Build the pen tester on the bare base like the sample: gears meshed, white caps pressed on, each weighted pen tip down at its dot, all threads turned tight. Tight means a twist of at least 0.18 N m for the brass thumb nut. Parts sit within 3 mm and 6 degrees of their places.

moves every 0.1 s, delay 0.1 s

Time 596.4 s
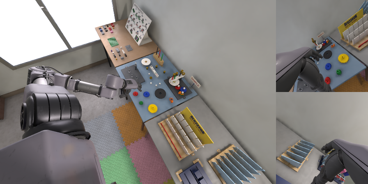C562 R641658191500600500589500545096t515488623i526605624m505606625r484606622l460602603e546636160 L488680347500600500411500455096t515512623i526395624m505394625r484394622l460398603e388606326 E563562

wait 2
Rr501490501l500498501
Rr504458494l505476507
Rr505437467l511447495
Rr503451447l512441467
Rr501479455l507464454
Rl501491467
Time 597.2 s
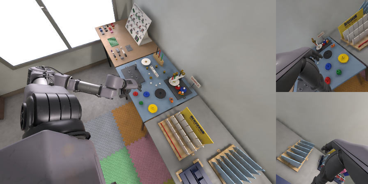C562 R641658191500600500589500545096t515488623i526605624m505606625r489540579l473539585e546636159 L488680347500600500411500455096t515512623i526395624m505394625r484394622l460398603e388606326 E563562

Rr500501493l499502486
Rl500501494
R494507497500502501500t500504501i500497501m500496500r500500499 L494505494498499501500
R483517491499506501500t500507501i499493501m500493500 L485513485496497503500
R471528485498510502500t500509501i499490501m500490500 L475520475493496505500
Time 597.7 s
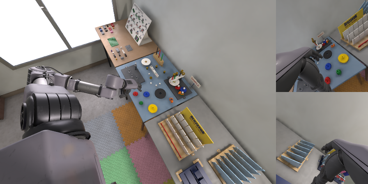C562 R640660190499600500590501543096t515490624i526604625m505604625r489540566l473538560e543638158 L486681345499600498411498454096t515512623i526395624m505394625r484394622l460398603e387607324 E563562

R464533482497513503500t500510500i499490500m500490500 L470523468491495506500
R460533481498514503500t500510500i499491500m500489500 L468523465490494507500
R456532480498514502500t500511500i499490500m500489500 L467523462489494507500
R454528478498514501500t500511500i499490500m500489500 L467520460489494507500
R453525480498514501500t500511500i499490500m500490500 L467518460489494507500
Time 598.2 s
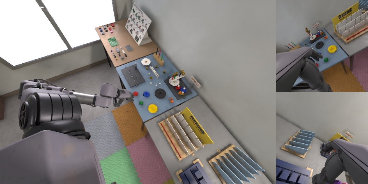C562 R620675181495600497598505521065t515506624i524586626m505587625r489540566l473538560e522645148 L471692327489598482417481448096t515512623i526395624m505394625r484394622l460398603e379612307 E563562

R451520479499514500500t500511500i499490500m500490500 L468515458489494507500
R450513479499513500500t500510500i499490500m500489500 L469513458488495506500
R448507479500513499500t500510500i499494500m500495500 L469511457488495506500
R447503480500513499500t500502500i499494500m500495500 L470509456488495507500
R446501480501513498500t500503500m500496500 L473506458490495506500
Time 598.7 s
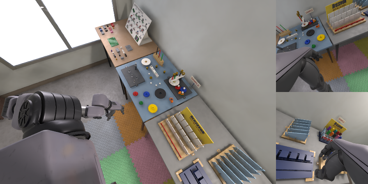C562 R594683170496600497600504497035t515522624i523572626m505573625r489540566l473538560e497644134 L454699305481590461426461445096t515512623i526395624m505394625r484394622l460398603e372612287 E563562

R445500480501513498500i500497499m500498499 L479503465491496505500
R450501483502512498500t501512497i499493498m500495498r500500498l500500498 L486501478494497503500
R458501487502510498500t500502500i500500499m500499500r500500499l500500499
R473500492501507498500t500503499i500499500m500498500 L499500498
R489500497t499496501i500503501m500501501r500500501l500500501
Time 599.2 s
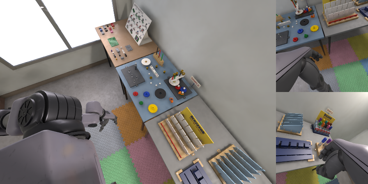C562 R570683161500600500597500477024t516528623i522567624m505568625r489540565l473538559e475635125 L446700292479584451431451446096t515512623i526395624m505394625r484394622l460398603e370610278 E563562

hold
hold
hold
Rm500501500 B500501500
B501505502
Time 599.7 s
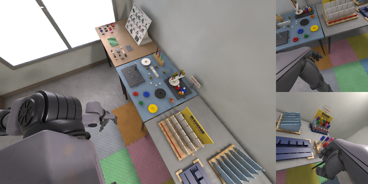C562 R569683161500600499597500475028t515525624i522568625m505568625r489540566l473538559e474635125 L446700292479584451431451446096t515512623i526395624m505394625r484394622l460398603e370610278 E563562

Rt500499500 B503511504
B505517506
B506523508
B507528510
B509534512
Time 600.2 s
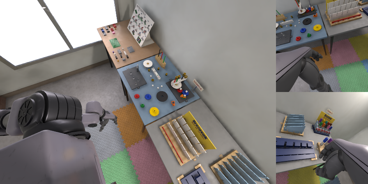C563 R572683162500600499597500476029t515525624i522568625m505569625r489540566l473538559e478636125 L448701292479584450432451446096t515512623i526395624m505394625r484394622l460398603e372611277 E563562

B510538514
B511543516
B512548518
B513551519
B514556520
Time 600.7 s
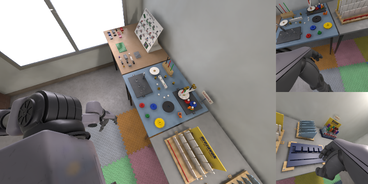C562 R572686166500600499597500477029t515525624i522568625m505569625r489540566l473538559e479638129 L448703295479584450432451445096t515512623i526395624m505394625r484394622l460398603e372613280 E563562

B511561522
B508564523
B506567524
B508570525
B510573526
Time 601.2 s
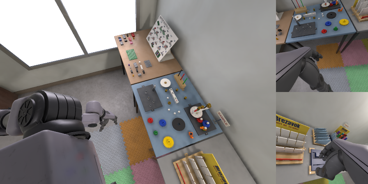C563 R568679164500600499597500477029t515525624i522568625m505569625r489540566l473538559e474632126 L443696293479584450432451445096t515512623i526395624m505394625r484394622l460398603e367607278 E563562

B513575527
B514575526
B516576527
B518577528
B519578528
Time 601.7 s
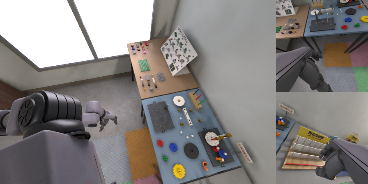C562 R569686167500600499597500477029t515525624i522568625m505569625r489540566l473538559e475638129 L445703296479584450432451445096t515512623i526395624m505394625r484394622l460398603e369613281 E563562

B519577528
B518576528
B518575527
B518573526
B518572526
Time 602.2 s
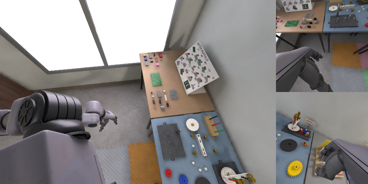C562 R571682168500600499597500476029t515525624i522568625m505569625r489540566l473538559e477634131 L448699298479584451431451446096t515512623i526395624m505394625r484394622l460398603e372609284 E563562

B517570526
B516566524
B515563523
B515560521
B514555520
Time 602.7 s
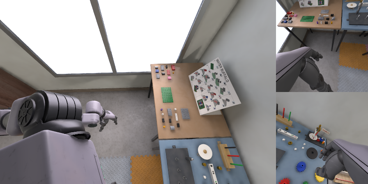C562 R573681163500600500597500476029t515525624i522568625m505569625r489540566l473538559e479633126 L449698293479584451432451446096t515512623i526395624m505394625r484394622l460398603e374608278 E563562

B513552519
B511547517
B511543515
B509536513
B508532512
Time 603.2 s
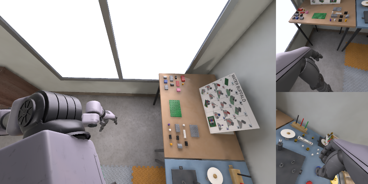C562 R577685165500600499598500479029t515525624i522568625m505569625r489540566l473538559e484638125 L450702292480584450433451444096t515512623i526395624m505394625r484394622l460398603e375613275 E563562

B507527510
B506522508
B504516506
B503510504
hold
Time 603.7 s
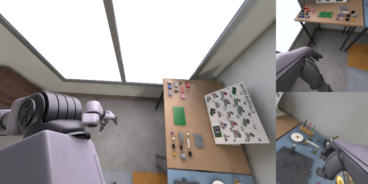C562 R569684163500600499597500476029t515525624i522568625m505569625r489540566l473538559e474636126 L446701294479584451431451446096t515512623i526395624m505394625r484394622l460398603e370611280 E563562

hold
hold
hold
hold
hold
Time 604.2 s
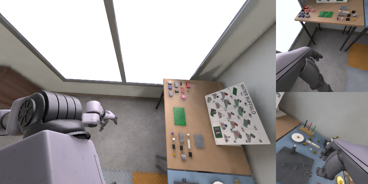C562 R569683161500600499597500475029t515525624i522568625m505569625r489540566l473538559e474636125 L446701293478584451431451447096t515512623i526395624m505394625r484394622l460398603e371611279 E563562

hold
E496500
E481500
E457499
E429499
E399498
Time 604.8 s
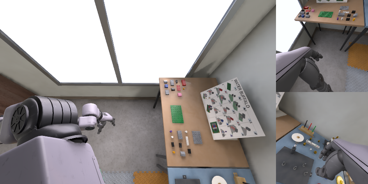C562 R573683166500600499598500481029t515525624i522568625m505569625r489540566l473538559e481636124 L443701290481584450434451443096t515512623i526395624m505394625r484394622l460398603e369611271 E556562

E374498
E351497
E335497
E324496
E320496
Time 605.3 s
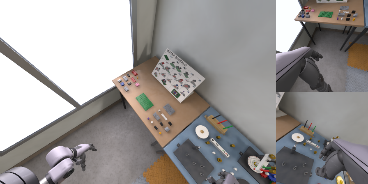C561 R602686220500600500591500542029t515525624i522568625m505569625r489540566l473538559e552639132 L424703244515584448481451415096t515512623i526395624m505394625r484394622l460398603e374614185 E513561

E322496
E330497
E344497
E366498
E392498
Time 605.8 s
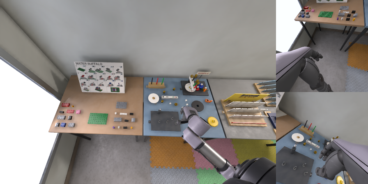C561 R570680310501600500522500598029t515525624i522568625m505569625r489540566l473538559e608632216 L442697184550584480555451433096t515512623i526395624m505394625r484394622l460398603e458607108 E463560

E421499
E452499
hold
hold
hold
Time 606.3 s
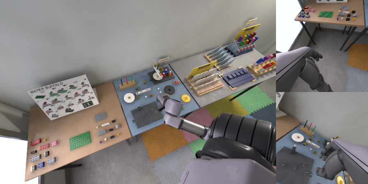C560 R538685333500600500480500598029t515525624i522568625m505569625r489540566l473538559e612637264 L473702165554584502578451461096t515512623i526395624m505394625r484394622l460398603e519613103 E447560

hold
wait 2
R509507505500505500500
R518515510500510500500
R526519515500515500500
R529519516500518500500
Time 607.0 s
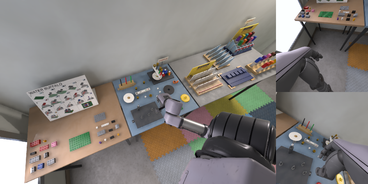C560 R541689336500600500488500599029t515525624i522568625m505569625r489540566l473538559e615634268 L474702165554584503579451462096t515512623i526395624m505394625r484394622l460398603e520613104 E447560

R530517517500519500500
R532516518500520500500
R533515518501520500500
R532515518501519499500
R532515517500519499500
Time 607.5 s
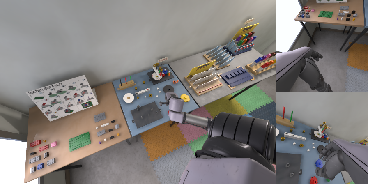C560 R557697345500600500522500598029t515525624i522568625m505569625r489540566l473538559e619629277 L474702165554584503579451462096t515512623i526395624m505394625r484394622l460398603e520613103 E447560

R532514518500519500500
R533513519500519500500
R533513519500519500500
R532512518500519500500
R532512518500519500500
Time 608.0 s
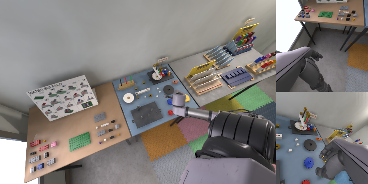C560 R574705354500600500553500585029t515525624i522568625m505569625r489540566l473538559e620624287 L474702165554584503579451462096t515512623i526395624m505394625r484394622l460398603e520613104 E447560

R533512518500520499500
R533512518500519499500
R533512518501519499500
R533512519501519500500
R533511519500519500500
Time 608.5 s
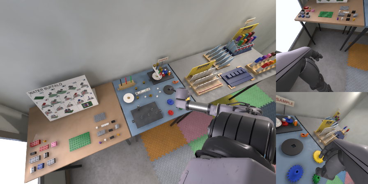C560 R591711364500600500578499562029t515525624i522568625m505569625r489540566l473538559e618623293 L474702165554584503579451462096t515512623i526395624m505394625r484394622l460398603e520613104 E447560

R533511519500519500500
R532510518500519499500
R532511517500519499500
R529509516500517500500
R525508514500514500500
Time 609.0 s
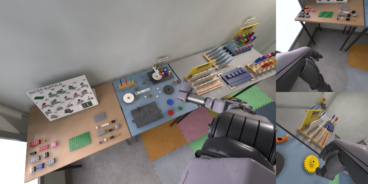C560 R607717373500600500595500532029t515525624i522568625m505569625r489540566l473538559e610626300 L474702165554584503579451462096t515512623i526395624m505394625r484394622l460398603e520613104 E447560

R515504509501508499500
hold
hold
R500500500500500500500
hold
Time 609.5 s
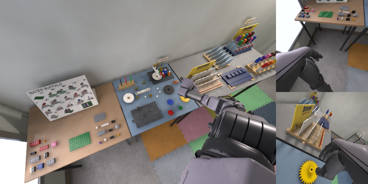C560 R612718376501600500597499523029t515525624i522568625m505569625r489540566l473538559e608628302 L474702165554584503579451462096t515512623i526395624m505394625r484394622l460398603e520613104 E447560

hold
hold
R500505500e500505500 L500505500e500505500
R500513500e500513500 L500514500e500514500
R499521499e500521500 L500521500e500521500
R499522500e500523500 L500522500e500523500
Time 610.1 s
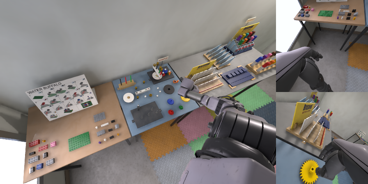C560 R607721377500600500598499522029t515525624i522568625m505569625r489540566l473538559e601630303 L467705167554584502578451462096t515512623i526395624m505394625r484394622l460398603e513615106 E447560

R500519500e501519500 L500519500e499519499
R500511500e501511501 L500511500e499511499
hold
hold
R501509499
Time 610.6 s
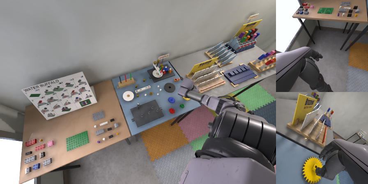C560 R613717375501600500598499522029t515525624i522568625m505569625r489540566l473538559e608626301 L473701165554584502578451462096t515512623i526395624m505394625r484394622l460398603e519611103 E447560

R502518498
R501523498
R500522499
R500519500
R500514500500499500500
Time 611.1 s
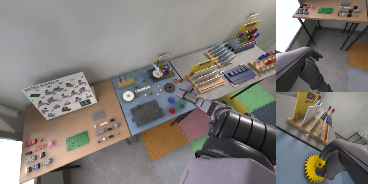C560 R613727375500600500598500522029t515525624i522568625m505569625r489540566l473538560e598634300 L473701165554584502578451462096t515512623i526395624m505394625r484394622l460398603e519611104 E447560

hold
R500502500500500500500
Ri500501500
hold
Rt501501500i500499500m500499500
R499502498t501500500i500501500m500500501
R499503497t501508499i500496499m500496499r500500499l500500499
Rt502516496i499492498m500493497r500500497l500500497
